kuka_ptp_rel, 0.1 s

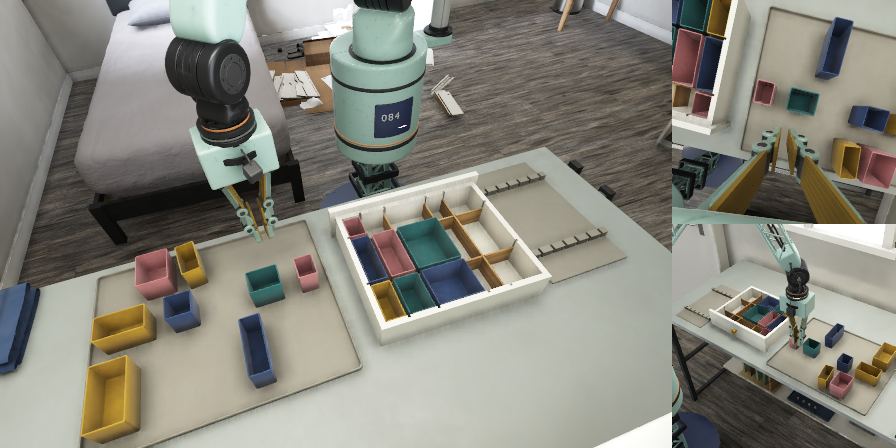R joints 45 38 117 2 25 -52, 510 -472 134, 0 2 -100, 10 -100 -1, 13. Torso joints 150. Camera 1055 -462 713, -64 18 -75, 32 95 -5

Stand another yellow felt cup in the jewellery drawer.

PTP_REL {A1 1.87, A2 0.72, A3 -1.97, A4 0.01, A5 1.24, A6 -2.11}
